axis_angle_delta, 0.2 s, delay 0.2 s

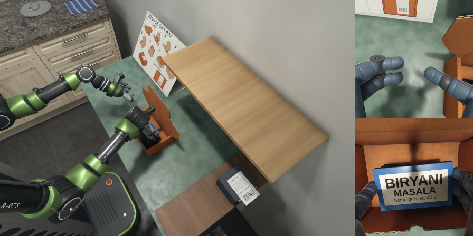R 503 -2 67, 26 -4 -96, 6 -100 6, 104, tips 0 -60 146, 12 61 147, -12 60 147. L 522 190 129, 66 8 -75, 7 -100 -4, 26, tips 0 22 129, 12 -21 130, -12 -21 130. Base. Camera 349 -474 925, 30 44 -85, 83 -55 1

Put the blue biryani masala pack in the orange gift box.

right position: 0.1 0.0 -2.0; rotation: 0.41 0.71 -0.57 5.0; gripper: 8.9; thumb: 0.0 1.5 0.1; index: 0.0 -1.2 0.1; middle: 0.0 -1.4 0.1
left position: 0.0 0.0 0.0; gripper: 2.6; thumb: 0.0 0.0 -0.1; index: 0.0 0.0 0.0; middle: 0.0 0.0 0.0
base: 0.0 0.0 0.0
